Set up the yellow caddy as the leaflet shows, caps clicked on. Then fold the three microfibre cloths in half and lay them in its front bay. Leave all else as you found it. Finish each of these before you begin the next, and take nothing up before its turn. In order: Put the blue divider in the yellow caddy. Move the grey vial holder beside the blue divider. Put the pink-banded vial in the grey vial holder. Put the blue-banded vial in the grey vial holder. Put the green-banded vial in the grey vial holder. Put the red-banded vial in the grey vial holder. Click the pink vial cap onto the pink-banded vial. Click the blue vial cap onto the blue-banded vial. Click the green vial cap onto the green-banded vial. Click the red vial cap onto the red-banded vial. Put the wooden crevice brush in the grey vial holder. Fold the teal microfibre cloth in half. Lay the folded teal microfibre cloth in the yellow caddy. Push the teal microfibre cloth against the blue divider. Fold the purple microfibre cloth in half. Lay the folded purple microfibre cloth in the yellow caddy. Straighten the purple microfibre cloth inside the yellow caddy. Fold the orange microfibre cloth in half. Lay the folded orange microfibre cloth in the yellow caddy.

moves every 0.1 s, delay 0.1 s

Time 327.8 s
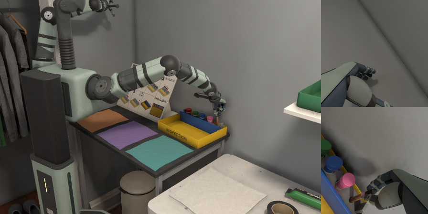C523 R577660617505600505566493575005t513530604i520548605m506547605r492535550e510580556 L430535709526558577519575437080t512507604i518415606m503414605r489414602e363538632

Rt500499500i500501500m500501500
Rt500499500m500501500
Rt500499500i500502500m500502500
Rt500499500m500502500
Rt500495500i500505500m500506500
Rt500492500i500508500m500509500r500499503
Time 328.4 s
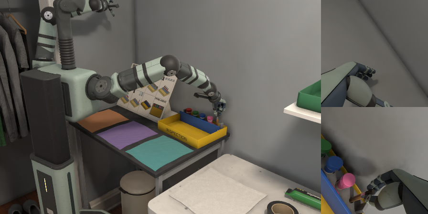C523 R577661617505600505566493575009t513528605i520550606m506549605r492535550e510580556 L430535709526558577519575437080t512507604i518415606m503414605r489414602e363538632

Rt500494500m500507500r500499504
Ri500504500r500499504
Rr500500503
hold
hold
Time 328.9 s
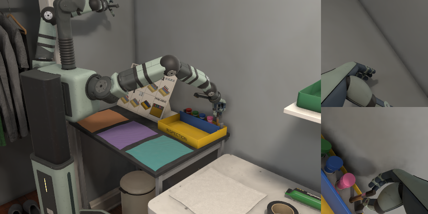C523 R577661617505600505566493575023t513521605i520558606m506557605r492534554e510580556 L430535709526558577519575437080t512507604i518415606m503414605r489414602e363538632

hold
hold
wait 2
R498497499
R498495499
R498492500
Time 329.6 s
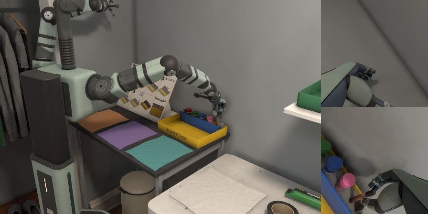C523 R577660617505600505566493575024t513521605i520558606m506557605r492534555e510580556 L430535709526558577519575437080t512507604i518415606m503414605r489414602e363538632

R499490500t500499500i500501500m500501500
R499488500
R498487499
R496488498t500499500i500501500m500501500
R495489497t500499500
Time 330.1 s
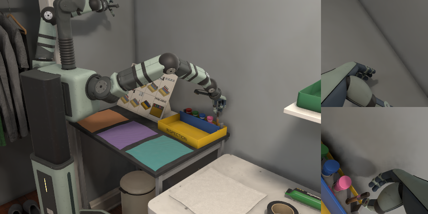C523 R577655617505600505566493575025t513520605i520558606m506558605r492534555e508578555 L430535709526558577519575437080t512507604i518415606m503414605r489414602e363538632

R494490496t500498500i500502500m500502500e498498493
R494491496t500499500i500501500m500501500
R495494496t500498500i500501500m500501500
R497495497t500499500
hold
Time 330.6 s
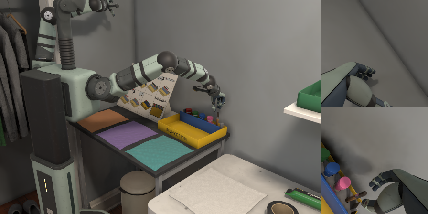C523 R575651615505600505566493575028t512519604i520560606m506560605r492534555e507575552 L430535709526558577519575437080t512507604i518415606m503414605r489414602e364539632

R498498500
hold
hold
R493495498t500499500i500501500m499501500
R487491498
R480485497t500497500i500503500m500503500
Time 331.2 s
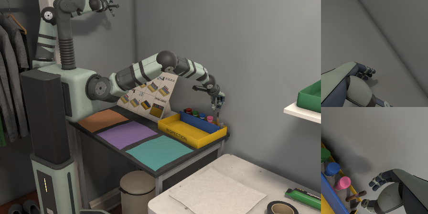C523 R574650615505600505566493575029t512518604i520561606m506560606r492534555e506574551 L430535709526558577519575437080t512507604i518415606m503414605r489414602e364539632

R473482496t500499500i500501500m500501500
R467481499500499500500t500496500i500504500m500504500
R463482502500498500500t500499500i500501500m500501500e477469504
R462485507499496501500t500496500i500504500m500504500e473462519
R460489512499494501500t500499500i499500500m500501500e475468523
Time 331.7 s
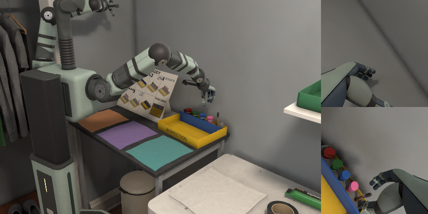C523 R559642614506600505565492576036t512515604i520564606m505564606r492534555e497563546 L430534709526558577519575437080t512507604i518415606m503414605r489414602e363539632

R459493516499493501500t501496500i500504500m500504500e478476520
R460494516499493501500t501499500i500501500m500501500e479480519
R460494516500493501500t500496500i500504500m500504500e479482519
R460494516500493501500t500499500i500501500m500501500e479484519
R459494517499493501500t500496500i500504500m500503500e478486519
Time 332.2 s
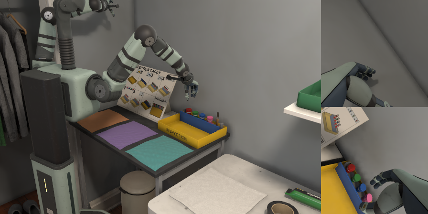C523 R538638622504600504555495583042t513512604i520567606m505567606r492534555e484549557 L430535709526558577519575437080t512507604i518415606m503414605r489414602e364539632

R459494518499493501500t500499500i500501500m500501500e477487520
R459495518499493501500t500496500i500503500m500503500e476488521
R460495517499493501500t500498500i500501500m500501500e474489521
R460494517500493501500t500496500i500503500m500503500e472490522
R459494517500493501500t500498500i500501500m500501500e469492523
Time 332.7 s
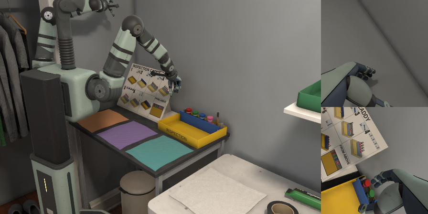C523 R516635631502600502544497590050t512508605i520571606m505571606r492534555e470542568 L430535709526558577519575437080t512507604i518415606m503414605r489414602e364539632

R459494517499493501500t500497500i500503500m500503500e466494524
R460494517499493501500e464497525
R464495515500493500500t500497500i500503500m500503500e464499524
R468496513500494500500t500498500e467502522
R476496510500496501500t500498500m500502500e475503517
